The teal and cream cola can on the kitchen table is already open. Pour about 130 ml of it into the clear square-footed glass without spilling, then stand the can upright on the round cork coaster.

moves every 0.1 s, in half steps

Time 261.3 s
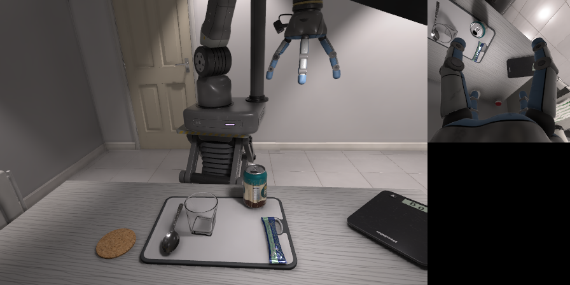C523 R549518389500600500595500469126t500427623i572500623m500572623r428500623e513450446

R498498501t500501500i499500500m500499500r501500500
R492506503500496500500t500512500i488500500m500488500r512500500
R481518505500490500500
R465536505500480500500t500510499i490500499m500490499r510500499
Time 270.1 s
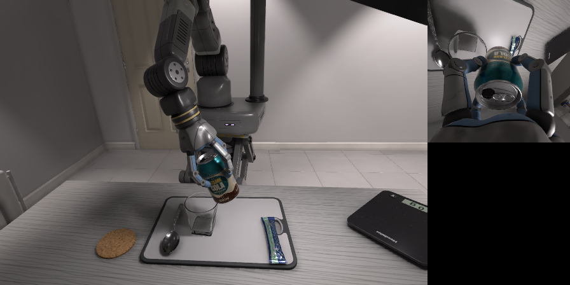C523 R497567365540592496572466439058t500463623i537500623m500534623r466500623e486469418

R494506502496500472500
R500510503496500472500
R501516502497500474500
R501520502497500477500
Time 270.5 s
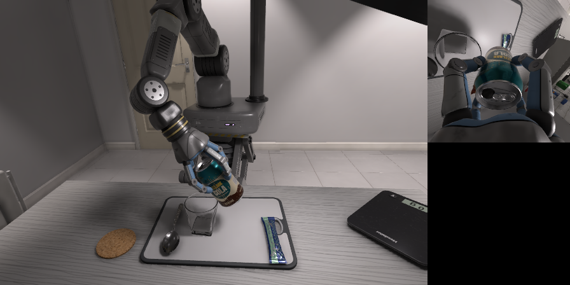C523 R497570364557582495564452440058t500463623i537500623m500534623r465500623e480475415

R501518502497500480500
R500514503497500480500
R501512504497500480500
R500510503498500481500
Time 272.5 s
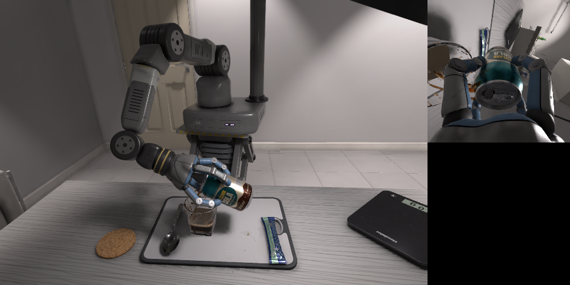C523 R500576364588546491533425443058t500463623i537500623m500534623r465500623e468497409

R501496502499500493500
R501496502499500493500
R501496502499500493500
R500496503499500493500
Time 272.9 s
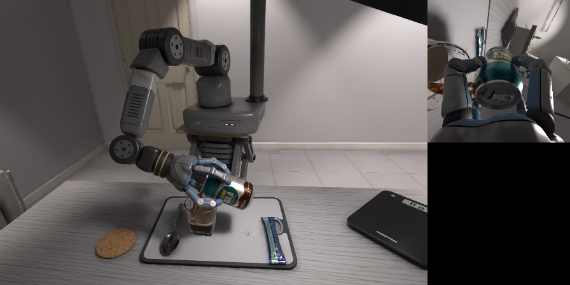C523 R500576364591541491529423443058t500463623i537500623m500534623r465500623e468500409

R500496503498500494500
R500496503498500494500
R500496503499500493500
R501496502499500493500
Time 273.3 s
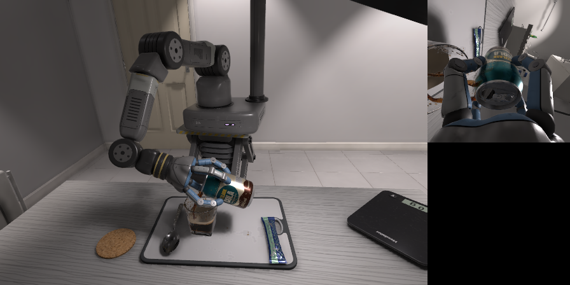C523 R500576364593537491526422443058t500463623i537500623m500534623r465500623e467502409

hold
hold
hold
hold
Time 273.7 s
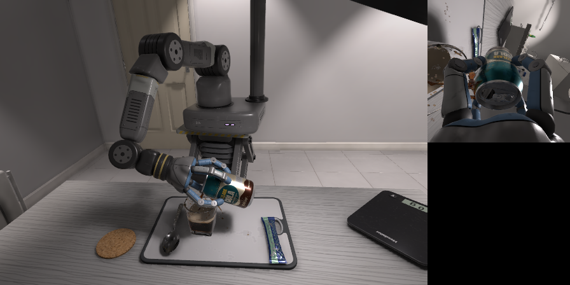C523 R500575364593536491525421444058t500463623i537500623m500534623r465500623e467503409

R498498504
R495498504501500514500
R494498502502500529500
R494496502503500536500
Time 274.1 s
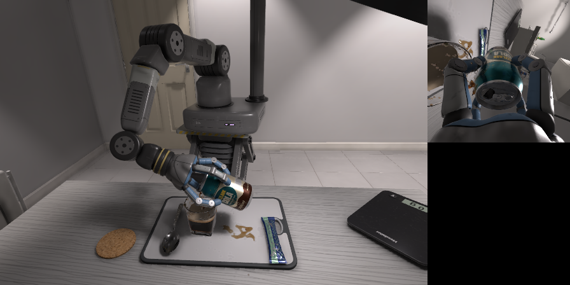C523 R499576364587548491535426443058t500463623i537500623m500534623r465500623e468498409

R495494504503500536500
R495488504503500536500
R495482504505500535500
R497484502503500523500
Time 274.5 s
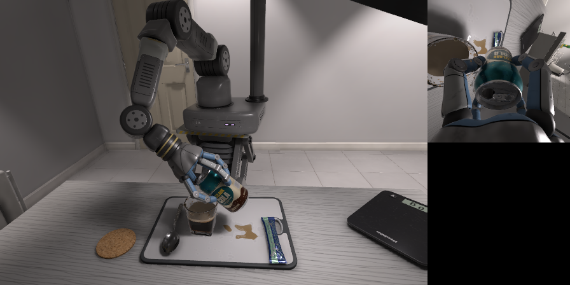C523 R498574364572569493553439441058t500463623i537500623m500534623r465500623e474485411

R498490501502500512500
hold
hold
R500496503
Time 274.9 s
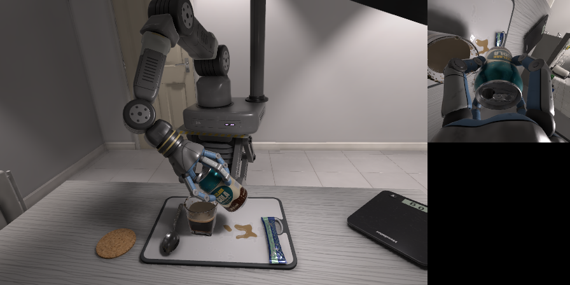C523 R498574364569572493555441441058t500463623i537500623m500534623r465500623e475483412

hold
hold
hold
hold
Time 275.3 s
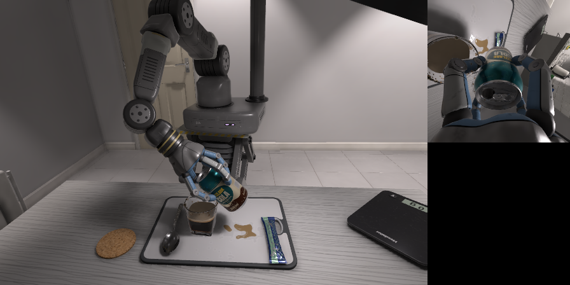C523 R498574364570572493555441441058t500463623i537500623m500534623r465500623e475483412

hold
hold
R501488502501500504500
R504478502500498510500
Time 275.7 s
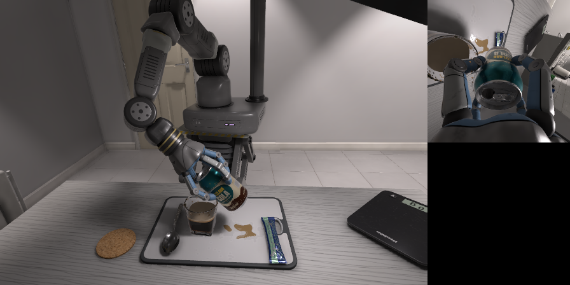C523 R498573364568573493556443441058t500463623i537500623m500534623r465500623e476482412

R507470502501498517500
R506464501503498523500
R494458499502498529500
R480458498503498533500
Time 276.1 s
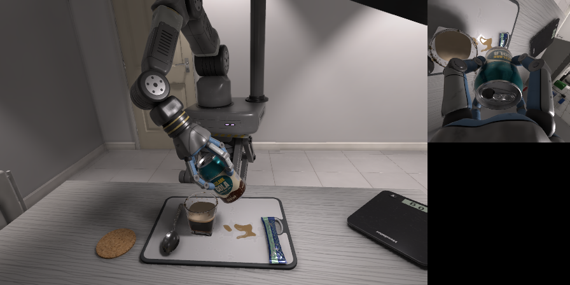C523 R498566364553585495567455441058t500463623i537500623m500534623r466500623e481474416

R458462495505496535500
R441468493502496534500
R428478493502496534500
R424486494503496536500
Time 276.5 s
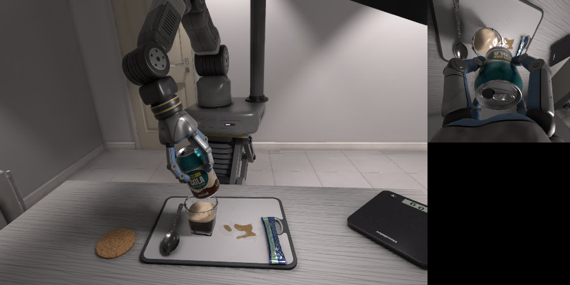C523 R484561362529596498578476442058t500463623i537500623m500534623r466500623e483469419

R421494494503496536500
R417500495502496534500
R409510495501494530500
R401518494501494524500
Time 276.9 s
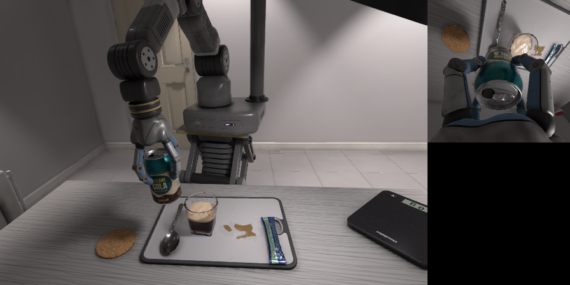C523 R465562360505600500583496445058t500463623i537500623m500534623r466500623e481471418

R398524494500496516500
R399528496499496508500
R403534497500496503500
R409540498498496501500
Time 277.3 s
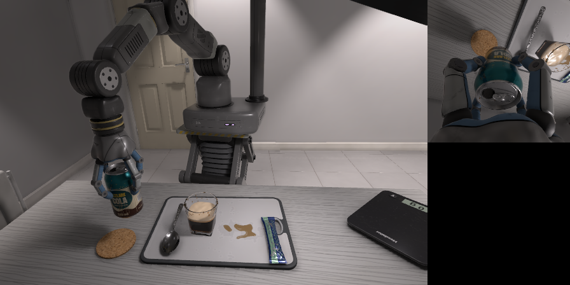C523 R444569358500600501585500447058t500463623i537500623m500534623r466500623e472481414

R430548499498496501500
R452552500
R477544500
R493534501
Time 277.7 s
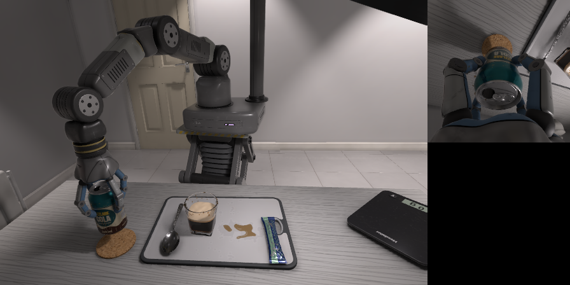C523 R435580358500600500586500448058t500463623i537500623m500534623r466500623e465493412

R500516500
R501502502
hold
hold
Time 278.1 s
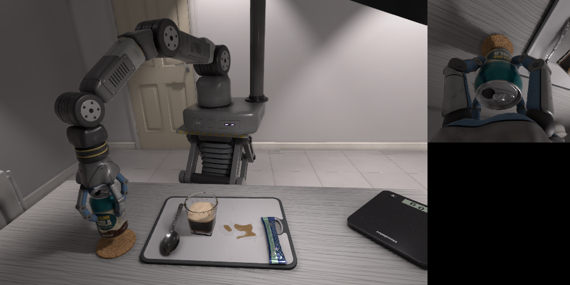C523 R435582358499600500586501448058t500463623i537500623m500534623r466500623e465495412

hold
hold
hold
hold
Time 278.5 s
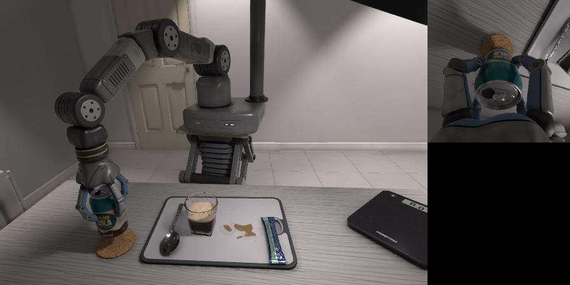C523 R435582358499600500586501448058t500463623i537500623m500534623r466500623e465495412

hold
R497510502
R492524503
R491532505
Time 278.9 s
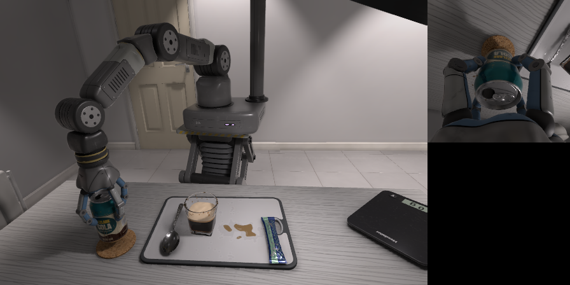C523 R434585358499600500586501448058t500463623i537500623m500534623r466500623e464497411

R494532505
R498526504500500503500
R500518503
hold
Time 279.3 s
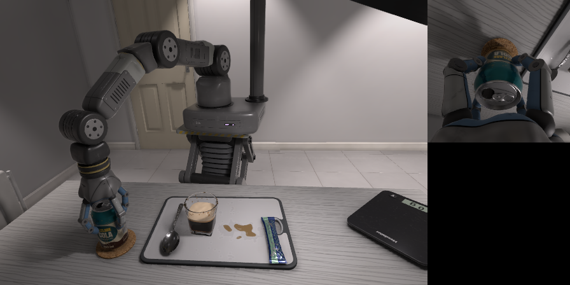C523 R433591358498600500586501448058t500463623i537500623m500534623r466500623e464501411

hold
Rt500517495i475500492m500477492r523500492
R501500502t500506499i491500498m500492498r508500498
R501498502t500499500i501500500m500501500r499500500
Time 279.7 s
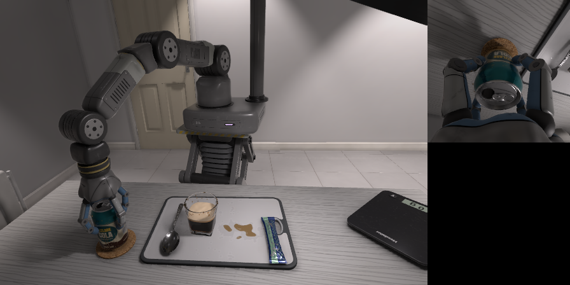C523 R433591358498600500586501448060t500462623i538500623m500535623r465500623e464501411

Rt500497500i503500500m500503500r497500500
Rt500496500i504500500m500504500r496500500
R500498503t500483500i516500500m500519500r481500500
R500488503t500483500i516500500
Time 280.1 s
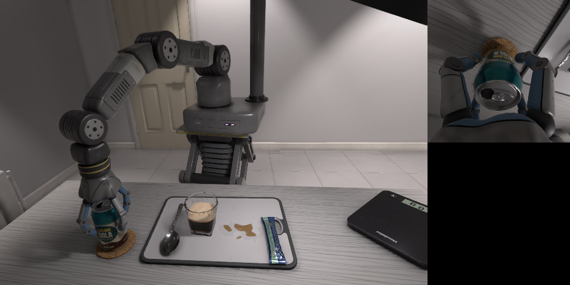C523 R433590358498600500586501448082t500451623i547500623m500546624r454500624e464501411

R500476503t500490500i512500500r487500500
R500460503i504500500m500505500
R500446503t500501500i501500500
R500436503
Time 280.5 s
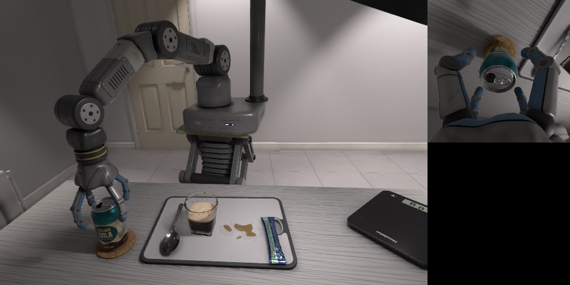C523 R433581358498600500586502448096t500445623i555500623m500555623r446500623e464496412

R501430502
R501432502
R500442503
R500456503
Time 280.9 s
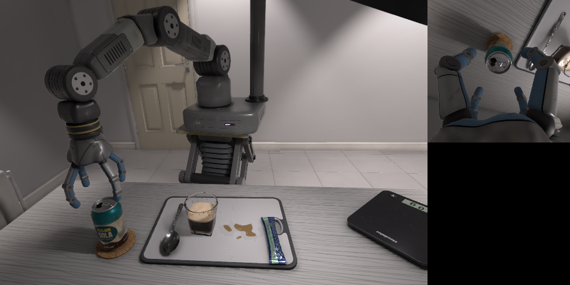C523 R433568358498600500586502448096t500445623i555500623m500555623r446500623e466488414

R500470503
R501484502
hold
hold
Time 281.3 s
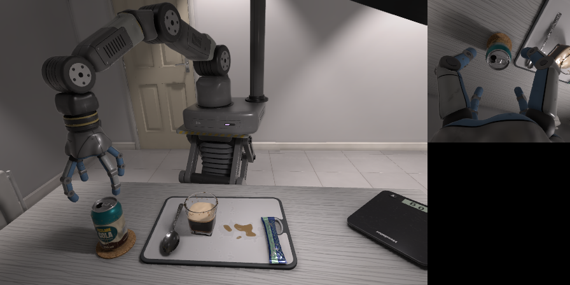C523 R433566358498600500586502448096t500445623i555500623m500555623r446500623e466486415

R498498501
hold
R500498503
R500500503t500506500i495500500m500495500r504500500
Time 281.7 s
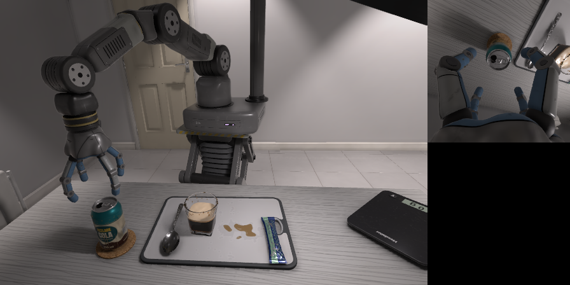C523 R433566358498600500586502448095t500446623i555500623m500555623r446500623e466486415

R500514503499500498500m500491500
R500530503i495500500m500496500r504500500
R500550503i495500500m500496500r505500500
R501566502i495500500m500497500
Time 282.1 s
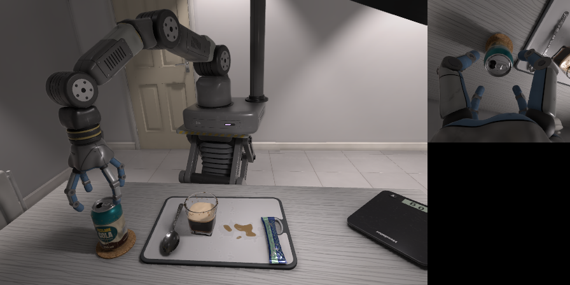C523 R433574358499600500586501448083t500451623i548500623m500548623r451500623e465490414

R501574502t500501500r505500500
R501570502499500498500t500502500
R500554503t500499500r501500500
R500538503t500504500i492500499m500492499r507500499
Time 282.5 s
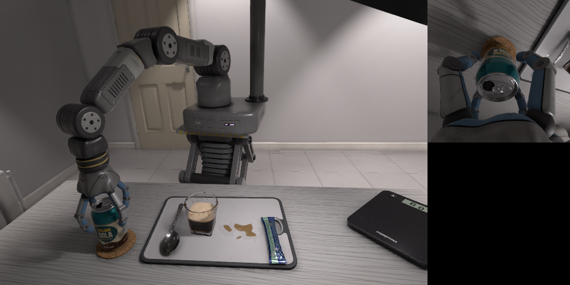C523 R433588358500600500586500448080t500452623i545500623m500546623r454500623e464499411

R500518503t500503500i499500500m500499500r501500500
Rt500506500i494500500m500494500r507500500
Rt500501500i503500500m500503500r498500500
Rt500499500i503500500
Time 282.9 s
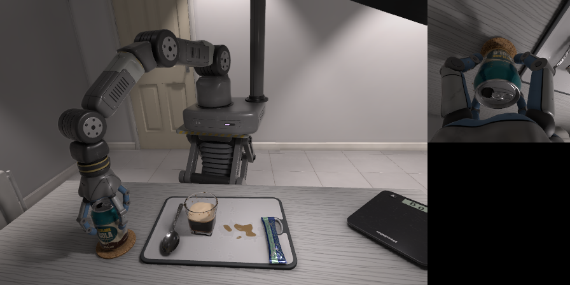C523 R433590358500600500586500448073t500456623i542500623m500542623r458500623e463501411

Rt500506500i494500500m500494500r506500500
Rt500512500i488500500m500488500r512500500
Rt500512500i488500500m500488500r512500500
Rt500499500i491500500m500488500r505500500
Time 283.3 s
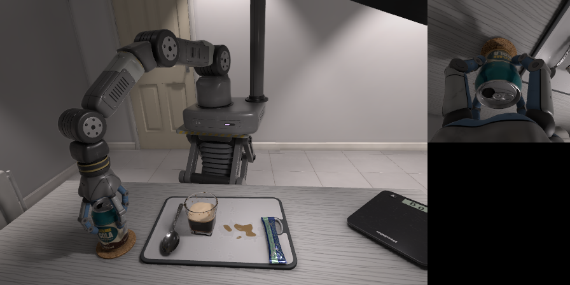C523 R433590358500600499586500448061t500462624i537500624m500537624r463500624e463501411

Rt500508498i489500497m500489497r512500497
Rt500517494i478500492m500478492r523500492
Rt500524492i469500487m500471487r532500487
Rr531500488
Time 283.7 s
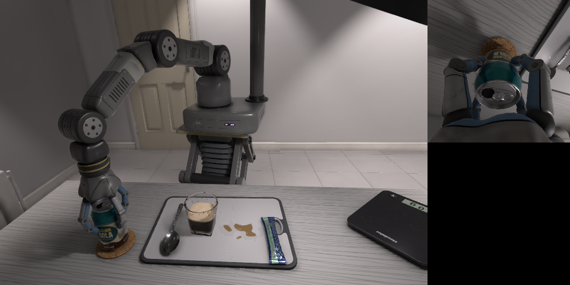C523 R433590358500600500586500448058t500463623i536500623m500535623r464500623e463501411

hold
hold
hold
hold
